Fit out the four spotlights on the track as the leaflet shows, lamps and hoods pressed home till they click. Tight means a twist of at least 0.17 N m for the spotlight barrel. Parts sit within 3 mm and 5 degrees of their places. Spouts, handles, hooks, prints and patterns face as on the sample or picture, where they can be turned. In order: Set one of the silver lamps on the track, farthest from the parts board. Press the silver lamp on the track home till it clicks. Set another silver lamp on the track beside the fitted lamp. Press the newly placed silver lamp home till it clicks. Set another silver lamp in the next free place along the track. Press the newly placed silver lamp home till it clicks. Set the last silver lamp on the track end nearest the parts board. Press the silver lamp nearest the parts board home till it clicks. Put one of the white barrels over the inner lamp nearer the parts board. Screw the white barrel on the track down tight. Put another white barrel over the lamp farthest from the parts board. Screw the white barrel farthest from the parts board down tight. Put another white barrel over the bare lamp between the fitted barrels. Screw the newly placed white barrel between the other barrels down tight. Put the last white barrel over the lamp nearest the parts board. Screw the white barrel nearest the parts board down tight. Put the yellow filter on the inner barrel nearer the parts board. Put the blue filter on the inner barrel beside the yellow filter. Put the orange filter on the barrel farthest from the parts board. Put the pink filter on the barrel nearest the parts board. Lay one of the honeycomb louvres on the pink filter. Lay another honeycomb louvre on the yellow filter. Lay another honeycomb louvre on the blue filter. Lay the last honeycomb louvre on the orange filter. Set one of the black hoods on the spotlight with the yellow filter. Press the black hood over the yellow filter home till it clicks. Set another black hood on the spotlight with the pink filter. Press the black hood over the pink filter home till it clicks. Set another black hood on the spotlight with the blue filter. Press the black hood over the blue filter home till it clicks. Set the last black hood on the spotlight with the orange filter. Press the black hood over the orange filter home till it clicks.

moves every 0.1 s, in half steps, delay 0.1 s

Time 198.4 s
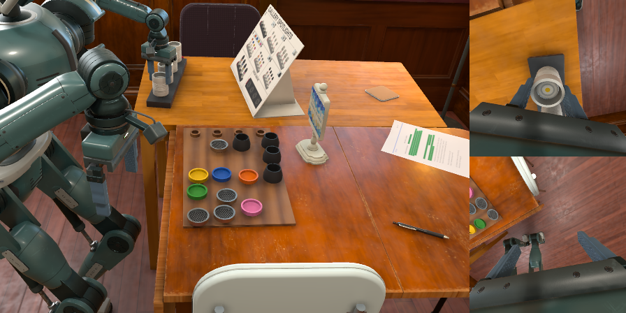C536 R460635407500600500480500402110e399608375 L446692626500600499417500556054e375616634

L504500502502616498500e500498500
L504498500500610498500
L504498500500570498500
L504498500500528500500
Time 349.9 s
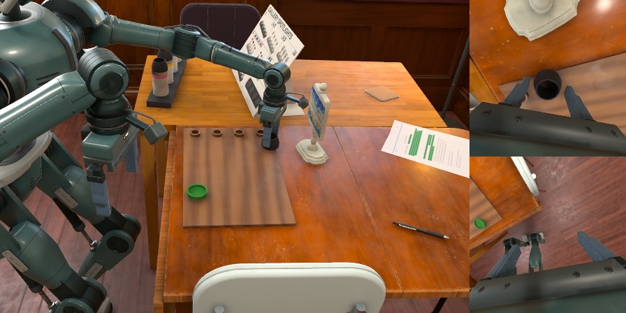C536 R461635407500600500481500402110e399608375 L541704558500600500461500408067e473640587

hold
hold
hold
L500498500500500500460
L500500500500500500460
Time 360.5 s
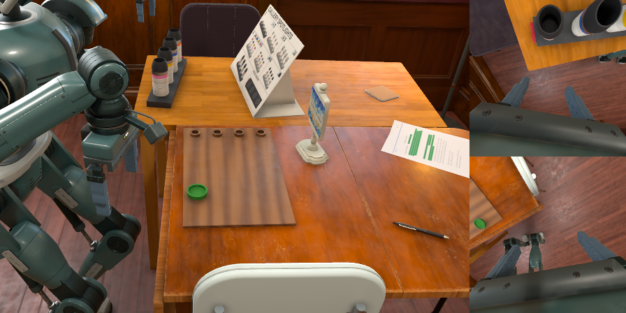C536 R461635407500600500481500402110e399608375 L424664703500600501461500408069e388612638

hold
hold
hold
hold
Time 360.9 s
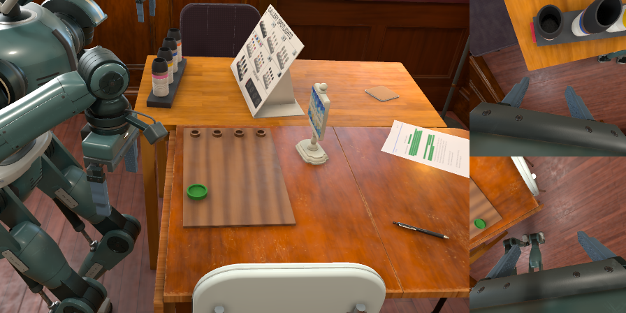C536 R461635407500600500481500402110e399608375 L424664703500600501461500408069e388612638

done
